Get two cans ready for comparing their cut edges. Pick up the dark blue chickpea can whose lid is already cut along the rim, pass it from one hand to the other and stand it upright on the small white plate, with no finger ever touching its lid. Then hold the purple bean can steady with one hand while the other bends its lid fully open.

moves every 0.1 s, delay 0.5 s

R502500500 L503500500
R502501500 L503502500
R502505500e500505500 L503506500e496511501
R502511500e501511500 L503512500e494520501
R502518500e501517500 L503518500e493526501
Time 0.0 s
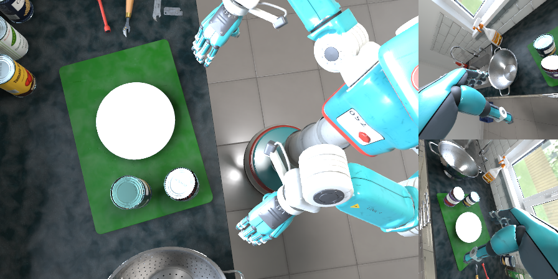C580 R504654319500600500426500432064t510492581i514569582m503570583r492570580l481569568e532654368 L517649248500600500574500568064t510508581i514431582m503430583r492430580l481431568e577639250

R502523500e499523500 L502523500e494528498
R502527500e496529500 L502528500e495531495
R502525500e497526499 L503526500e495529497
R503523500e498524499 L503523500e496528499
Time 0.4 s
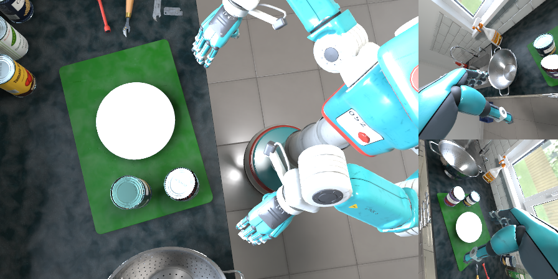C580 R504656319500600500426500432064t510492581i514569582m503570583r492570580l481569568e532655368 L517651248500600500574500568064t510508581i514431582m503430583r492430580l481431568e577640249

R503520500e500521499 L503520500e496524501
R503520500e499521499 L503520500e496524501
R502520501e498522499 L503521500e496525501
R502521501e498523499 L503522500e496526500
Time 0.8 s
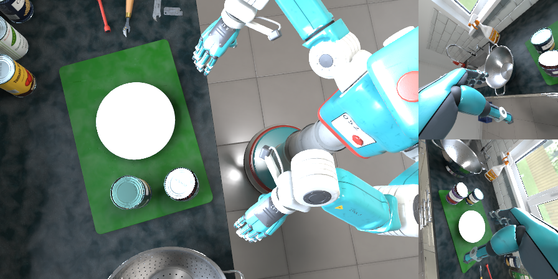C580 R503666319500600500426500432064t510492581i514569582m503570583r492570580l481569568e532664368 L517661248500600500574500568064t510508581i514431582m503430583r492430580l481431568e575652248

R502520500e500520499 L502521500e496524502
R502522500e499522499 L502522500e496525501
R502522500e498523499 L503522500e496525501
R502522500e498523499 L503522501e496526501
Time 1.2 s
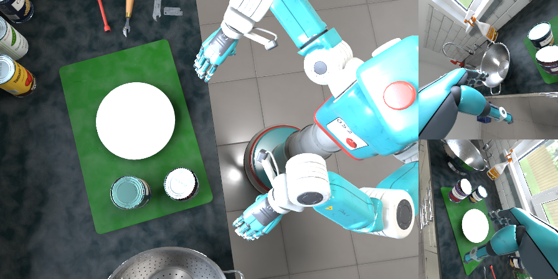C580 R504675319500600500426500432064t510492581i514569582m503570583r492570580l481569568e531674368 L517670248500600500574500568064t510508581i514431582m503430583r492430580l481431568e574663247

R502521500e499522499 L503521500e496525501
R503521500e499522499 L503521500e496525501
R503521500e499523499 L503522500e495526501
R502519501e500520499 L503520501e495525503
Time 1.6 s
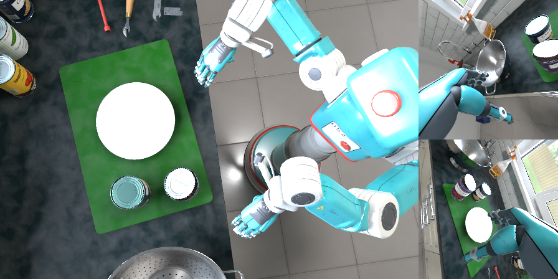C580 R503685319500600500426500432064t510492581i514569582m503570583r492570580l481569568e531684367 L517679247500600500574500568064t510508581i514431582m503430583r492430580l481431568e573673246

R502515501e503515499 L502515501e495521506
R502509501e503508500 L503509501e496514506
L503503500e497507504
L503500500
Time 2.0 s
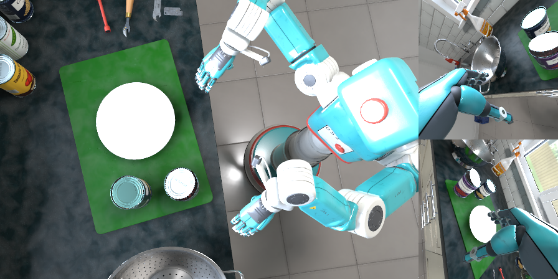C580 R504694319500600500426500432064t510492581i514569582m503570583r492570580l481569568e531693367 L517689247500600500574500568064t510508581i514431582m503430583r492430580l481431568e571684246

hold
hold
hold
Lt500501500i500498500
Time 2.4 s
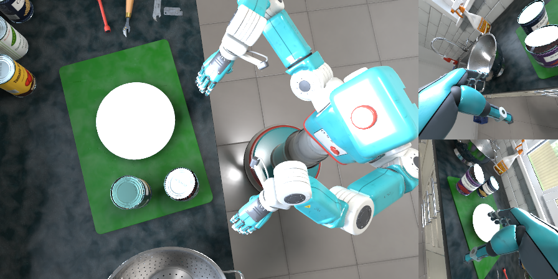C580 R504699319500600500426500432064t510492581i514569582m503570583r492570580l481569568e532700367 L517694248500600500574500568064t510508581i514431582m503430583r492430580l481431568e570692247

Lt500506498i500493497m500495498r500498499
Lt498512493i500487492m500489494r500492496l500496497
Lt500515490i500485490m500486491r500489494l499491493
Lt499512491i500488491m500487491r500485490l498487488
Lt500506494i500494494m500491493l498489490
Li500495495r500494495
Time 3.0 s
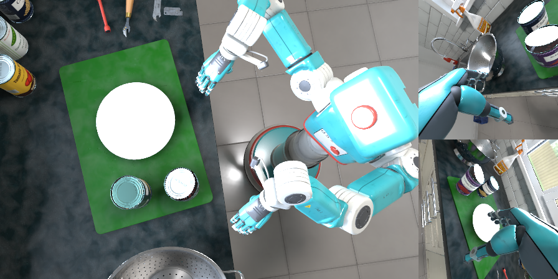C580 R504699319500600500426500432064t510492581i514569582m503570583r492570580l481569568e532700367 L517694248500600500574500568064t510508581i514430582m503430583r492430580l481431568e569693247

Li500497496r500498497
Lt501501499i500497496l500498497
Li500498497r500499499
Li500498497
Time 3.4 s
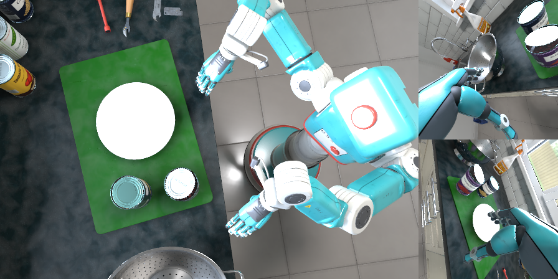C580 R504699319500600500426500432064t510492581i514569582m503570583r492570580l481569568e532700367 L517694248500600500574500568064t509523572i514416574m503415573r492416572l480422560e569693247

Rt500499500i500502500 Li500498497
Rt500494498i500507497m500504498r500502499 Li500498497
Rt500488493i500513492m500511494r500508496l500504497 Li500498497
Rt500486490i500516489m500514491r500514492l499509493 Li501498497
Rt499488490i500513490m500513490r500515490l499511490 Li501498497
Ri500509492m500509493l498511489 Li501498497
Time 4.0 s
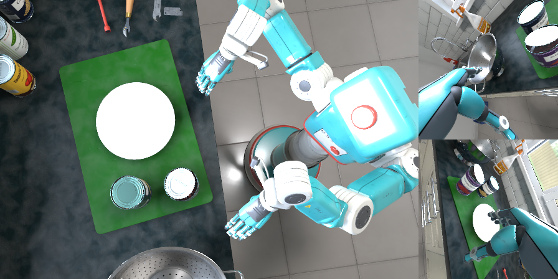C580 R504699319500600500426500432064t510492581i514570582m503570583r492570580l481569568e532700367 L517694248500600500574500568064t510525570i513414573m503412571r492412568l480418556e569693247

Rt500497497r500505495 Li500498497
Rt501499499i500503496 Li500499497
Ri500502497r500501499l499503496
Ri500502497
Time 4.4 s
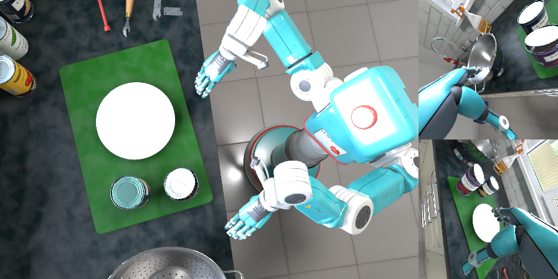C580 R504699319500600500426500432064t510480574i514582576m503581576r492580575l481573564e532700367 L517694248500600500574500568064t510525570i514414573m503412571r492412568l480418555e569693247

Ri500502497 Li500499499
Ri500502497
Ri500502497
Ri501502497
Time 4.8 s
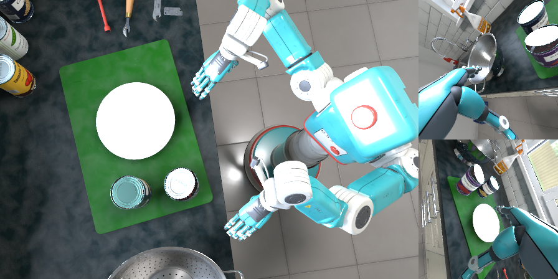C580 R504699319500600500426500432064t510475570i514587572m502588571r492588569l480581557e532700367 L517694248500600500574500568064t510525570i514413572m503412571r492412568l480417555e569693247

Ri501502497
Ri500502497
Ri500501498
Ri500501498
Ri500501498
Ri500502497
Ri500502497
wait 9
Ri500501498
hold
hold
hold
Ri501502497
Ri501502497
Ri500502497
Ri500501497
hold
Ri500500499
R501500499499501500500i500499500 L502501500501500501500
R495503496494503498500i500499501 L500505499504500504500
R489507493489506496500 L497510499507500507500e503510487
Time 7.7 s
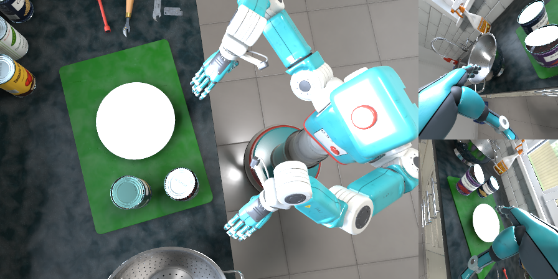C580 R504699319500600500426500432064t510475570i514588571m502588571r492588568l479583555e532700367 L517694248500600500574500568064t510525570i514412570m503412571r492412568l480417555e569693247

R485509492486508495500 L495513499509500509500e504512484
R485509491485508496500 L495514498509499509500e505513484
R485508491485508496500 L496514498509499509500e504514485
R486508491485508495500 L496513499510500509500e505514486
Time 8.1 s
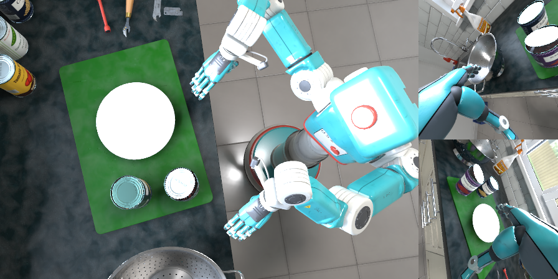C580 R503699319501600498426499433064t510475570i514588570m502588571r492588568l479583555e531700367 L517694248499600501574500568064t510525570i514412570m503412571r492412568l480417555e569693247

R486509492485509494500 L496513499510500510500e506513486
R486509492484509495500e494524489 L496513499510500510500e507513486
R486509492484509495500e497523491 L496513499509500509500
R485510492484509495500 L496514499509500509500
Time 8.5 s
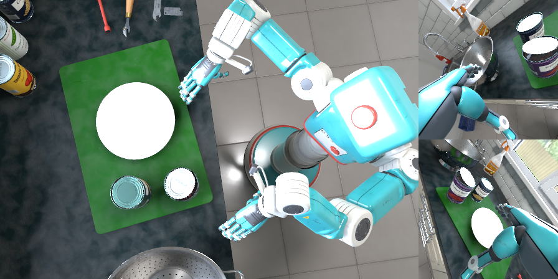C580 R496703315506597478419492442064t510475570i514587570m502588571r492588568l479583555e525710364 L514700247487598513573500568064t510525570i514412570m503412571r492412568l480417555e571698241

R485510492484509495500 L495514499510500509500
R485510491484509495500 L495513499510500510500
R486509491484509495500 L495514499509499510500
R486509491484509495500 L495514499509499509500
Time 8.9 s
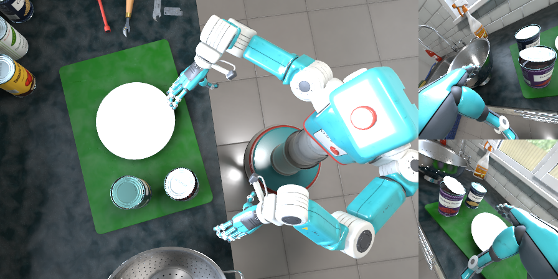C580 R490706311509589456411487456064t510475570i514587570m502588571r492588568l479583555e518722356 L511705247474593527573501568064t510525570i514412570m503412571r492412568l480417555e574704234

R486509491484509495500 L495513499509500509500
R486510491484508495500 L495513500509500509500
R487510491484508495500 L494513501510500509500
R487509491485509495500 L493512502510500509500
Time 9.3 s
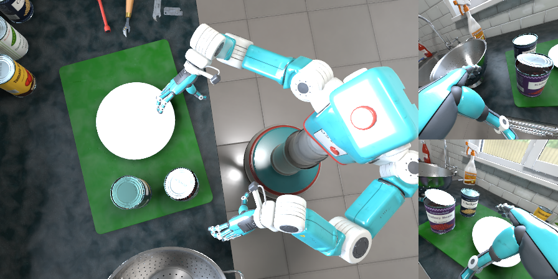C580 R482711306508576435405485471064t510475570i514587570m502588571r492588568l479583555e517732351 L507711247462584539573501568064t510525570i514412570m503412571r492412568l480417555e575712230

R486509491485509495500 L493511503509500509500
R486510490485508495500 L492511504509499509500
R486510490485508495500 L492511504510499509500
R485510488486507495500 L492511504510500510500
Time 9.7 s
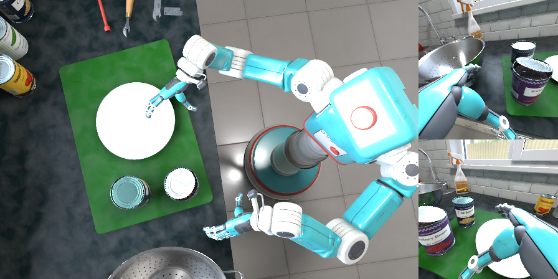C580 R476714302504558418402488486064t510475570i514587570m502588571r492588568l479583555e518740347 L504717247452572550572501569064t510525570i514412570m503412571r492412568l480417555e577721229

R481511484489504496500 L492510504509500510500
R478512478491500498500 L492511505509500509500
R474513472494496499500 L492511505509499509500
R472514468496494499500 L492511504510499509500
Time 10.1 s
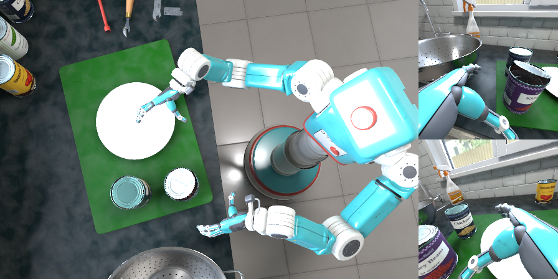C580 R469718298497538408400494500064t510475570i514587570m502588571r492588568l479583555e520747341 L500721249443558559572500569064t510525570i514412570m503412571r492412568l480417555e578729230

R474514465497493500500 L492511504510500509500
R479513464497492500500 L492511504509500510500
R486511463497492500500 L492510505509500510500
R493510465498494500500 L493510505509500509500
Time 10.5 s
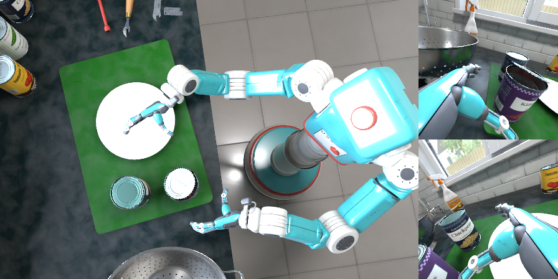C580 R459723290496523403400499504064t510475570i514587570m502588571r492588568l479583555e520750334 L495726251437541565572500570064t510525570i514412570m503412571r492412568l480417555e578737233

R499506478499496500500 L496506503506499505500
R503501492 L500502502
R504499500
hold
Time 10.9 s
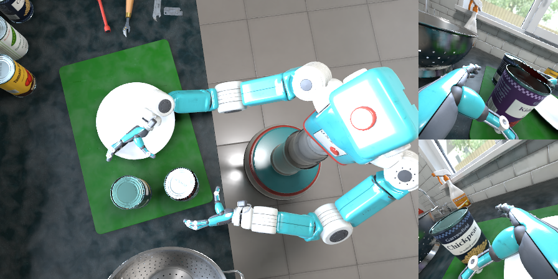C580 R448729276507519402400500493064t510475570i514587570m502588571r492588568l479583555e515743323 L491730252432523569571501570064t510525570i514412570m503412571r492412568l480417555e578743237

hold
hold
hold
L504498501
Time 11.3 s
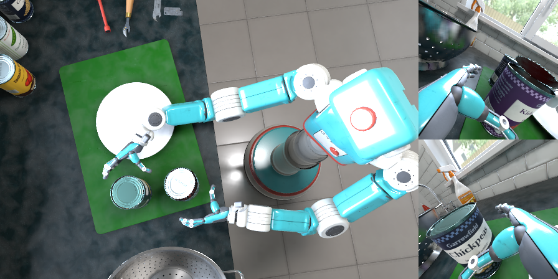C580 R447731268512517402401500488064t510475570i514587570m502588571r492588568l479583555e512736316 L489732253430514570571500571064t510525570i514412570m503412571r492412568l480417555e577746241

hold
L504498501
L503499501
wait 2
R504499498t500503504i500495504m500495504r500495504l502496505 L495504509500501500500t500497503i500506504m500505504r500505504l501504505e494494503
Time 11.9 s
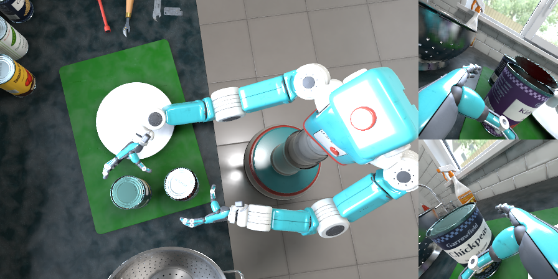C580 R447731268512517402401500488064t510475570i514587570m502588571r492588568l479583555e512736316 L489732253430514570571500571064t510525570i514412570m503412571r492412568l480417555e577746241

R504500497t500504504 L489508516t500496504e489492508
R504500496500499500500i500495504m500495504r500495504 L488507518i500505504m500505504r500505504l501504504e488492510
R504500496t500503502i500497503m500496503r500496503 L490505517t500497502i500503503m500504503r500504503e489493509
R504500496 L495503515e492495507
R504500496501499501500i500498501 L499500514t500498501e494497507
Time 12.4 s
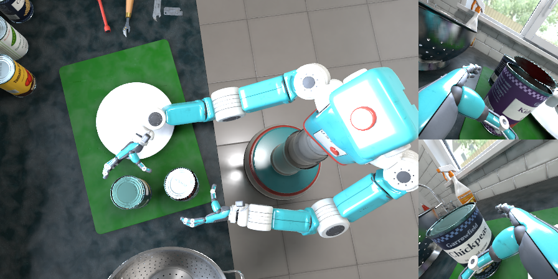C580 R447731268512517402401500488064t510475570i514587570m502588571r492588568l479583555e512736316 L489732253430514570571500571064t510525570i514412570m503412571r492412568l480417555e577746241

R505500496i500497501m500498501 L502499514i500503501m500502501e497500506
R505500497500499500500i500500499m500499500 L504499515t500495503i500507503m500503501r500507505l501506505e498501506
R505500497t500501501i500501499m500500499 L505499515t500500501i500501500m500500499r501500500l500500501e499502506
R505500497500499500500m500501500 L505499515m500499499r500499499e499502506
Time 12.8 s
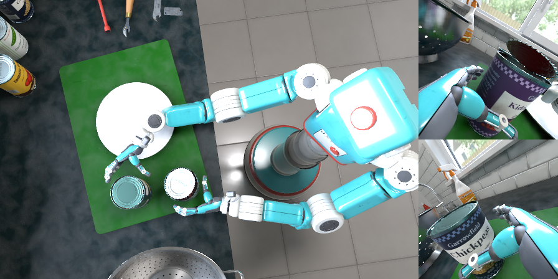C580 R447731266513517402401500487064t510479574i514582575m503582575r492582573l481579560e512736315 L484735260431514571571500570064t510521574i514418575m503417575r492417573l481422560e573744244

R505500496m500501500 L506500514i500497498e499502505
R504500496 L506499514l500499499e499502505
R505500496501499500500 L505499514e498501505
R505500497 L505499515i500501501e498501505
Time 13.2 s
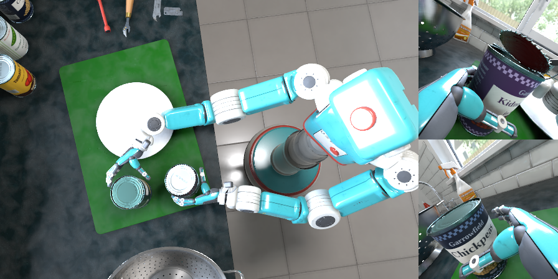C580 R447732264514518403401500486064t510481574i514579576m503580577r492581574l481578560e512735314 L483736265431514571571500570064t510518575i514421576m503420577r492420575l481423561e572745247

R505499497500499500500 L505499515e498501505
R505500497500499500500 L505500513e498501505
L504500508e499499503
L503499503i500502501e499498501
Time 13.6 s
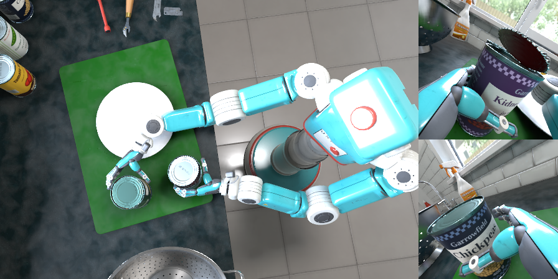C580 R447733262515518403401500485064t510482576i514580575m503581576r492581574l481578560e512733313 L484736271431514571571500570064t510519576i514419575m503419576r492419574l481422561e573747250

Le498498500
hold
hold
Li500501501
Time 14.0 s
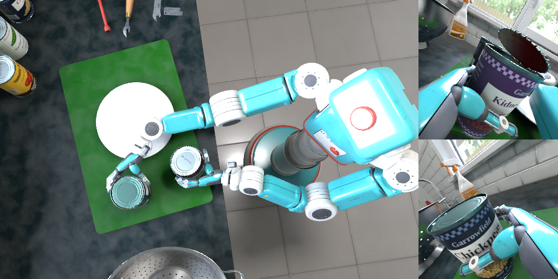C580 R447733261516519403401500483064t510482576i514580575m503581576r492581574l481578560e511731312 L486736277431514571571500570064t510519576i514419575m503419576r492419574l481422561e572748252

R506498500 L503499500t500502497i500498499m500497498r500497498l499497497
R508498498500499501500 L507497495e502497491
R511498497500498501500 L511496489i500498498e506495482
R515498496500495500500 L514495484500499501500l500499499e508494478
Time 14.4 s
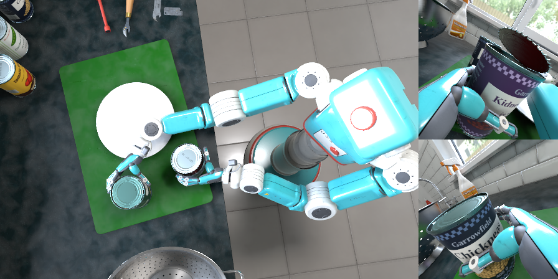C580 R447734260517519403401500483064t510482575i514580575m503581576r492581574l481578560e511730312 L486736278431514571571500570064t510519576i514420575m503419576r492419574l481422561e572748252

R518499497500492500500 L514495483500498501500e508495480
R519498498500490500500 L513494482500496501500e508499486
R519498498500489500500 L512493481501493501500e507502491
R519498498500488500500i500498501 L509492479501491501500e506503495
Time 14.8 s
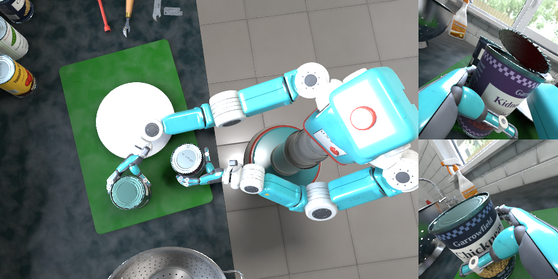C580 R448733260517519403401500483064t510482575i514580575m503581576r492581574l481578560e512731311 L486735277431514571571500570064t510521574i514418575m503417574r492417573l480420559e573748251

R520498498501488501500 L506492478501490501500e503502499
R520498498501489501500i501498502 L500492480501489502500e498500503
R520499498500489500500 L494493481501489502500
R519498498500488500500 L488493482501489502500e489492505
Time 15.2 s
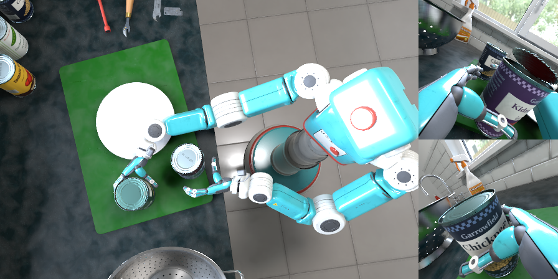C580 R453733258527519406404500473064t510482575i514581575m503581576r492581574l481578560e513734312 L491733270428513569569501572064t510521573i514417573m503416574r492416572l480420558e577747243

R519498498500488500500i500498501 L485492482501489502500e487487504
R520498498500488501500 L485492482501489502500e486484504
R520498498500488501500 L486493484501490502500e487484505
R520498498501488500500 L493495490501494501500
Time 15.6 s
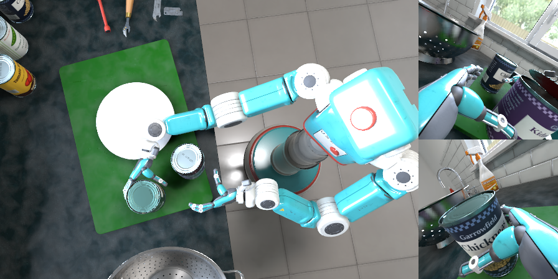C580 R460733257542520411410500457064t510481575i513581575m503581576r492581574l481578560e513734312 L492730261419511558558500581064t510521573i514417573m503416574r492416572l480419558e579748242

R520498498501489500500 L499498496
R515499499500493500500i501499500
hold
hold
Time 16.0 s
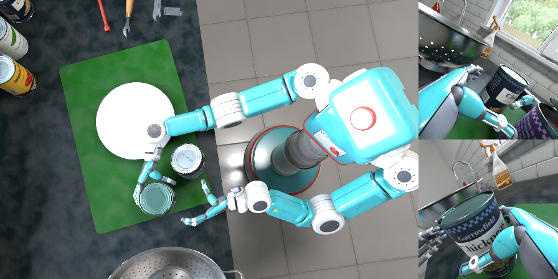C580 R466733256556520420418500442064t510481575i514580576m503581576r492581574l481578560e512733311 L485728253411508545545500589064t510521573i514417573m503416574r492416572l480419558e574744244

hold
hold
R500498505499503500500 L496499502t500499502i500502502m500502502r500502501l501502502
R496498508499506499500 L490498504500501500500t500494504i500503502m500502501e490486504
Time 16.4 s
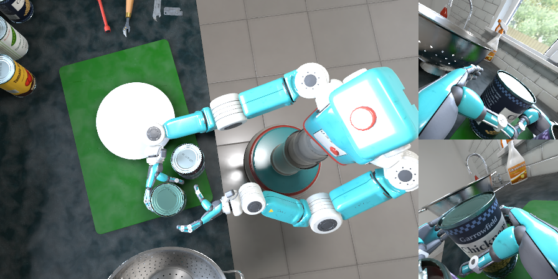C580 R472733255567521429428500431064t510482575i514579576m503581576r492581574l481578560e512731310 L483727250409507540540500592064t510521573i514417573m503416574r492416572l480419558e572742244

R493499510498508499500i500501500 L488498504500502500500t500500501i500501501m500502501e489482503
R493499510498508499500i499501500 L489499503500502500500t500495503i500504502m500503501r500501501l500501501e489483505
R493499509498508499500 L490499503t500484506i500509504m500506502r500501501e490486508
R494499508498508499500 L492498504500501500500t500498501i500501501m500500501e490487510
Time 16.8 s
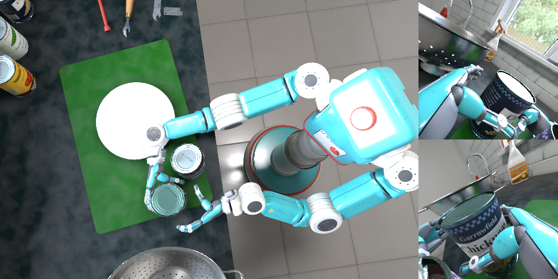C580 R472733255568520429428500431064t510482576i514579576m503581576r492581574l481578560e512731310 L483727250409507540540500592064t510521573i514417573m503416574r492416572l480419558e572742244

R494499509498508498500 L493498504t500489504i500506503m500503502e491488511
R494498509498507499500 L494499504t500509496i500495498m500498500e491488511
R497499506499504499500 L494500504t500508496e491489513
L495499504t500510495e492489513
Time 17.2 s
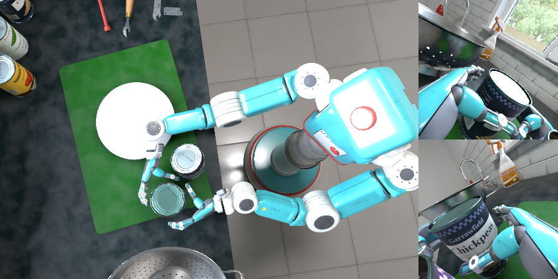C580 R468733258561518422421499438064t510482576i514580576m503581576r492581574l481578560e512733312 L477726251410507542542500591064t510518576i514419575m503419575r492418573l481422560e568737246

L499499503t500504498e495492508
hold
hold
Lt500499500
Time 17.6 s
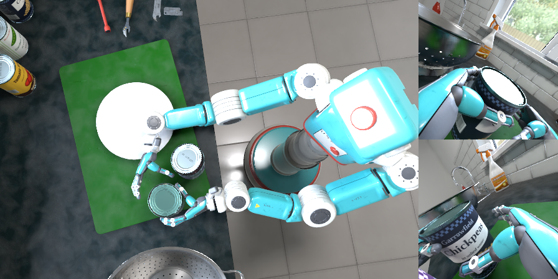C580 R464733262552514416415500447064t510482576i514580576m503581576r492581574l481578560e512735314 L473726253410507543543500590064t510511579i514424578m503422577r492419574l481422560e565732250

hold
hold
Lt500499500
hold
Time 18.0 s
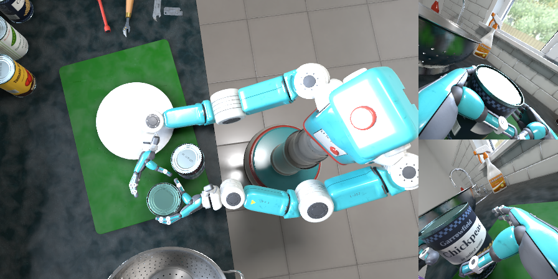C580 R463733262551514415414500448064t510482576i514580576m503581576r492581574l481578560e512734314 L471726254410507543543500590064t510520575i514420576m503420577r492419574l481422560e563730252

L505498500
hold
hold
Lt501501500
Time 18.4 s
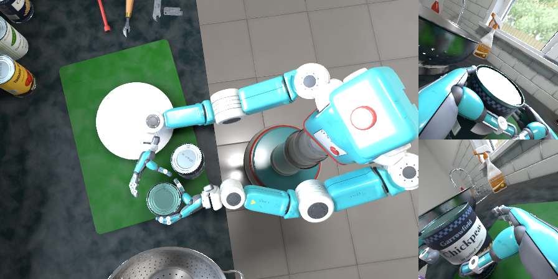C580 R463733262551514415414500448064t510482576i514580576m503581576r492581574l481578560e512734314 L471726254410507543543500590064t510519575i514420576m503420577r492419574l481422560e563730252

hold
hold
Lt500495504i500509506m500509506r500509506l501508506
Lt500488506i500513507m500512506r500512506l501510508
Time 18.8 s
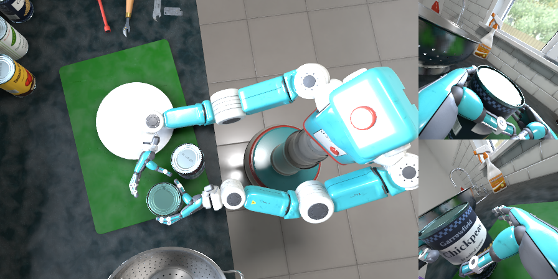C580 R463733262551514415414500448064t510482576i514580576m503581576r492581574l481578560e512734314 L471726254410507543543500590064t509518575i514420576m503420577r492419574l481422560e564730252

Li500510505m500513505r500513505l500510507
Lt500489505i499507503m500500499r500507502
Lt500481506i499508503m500499499r500499500
Lr500502501l500499500
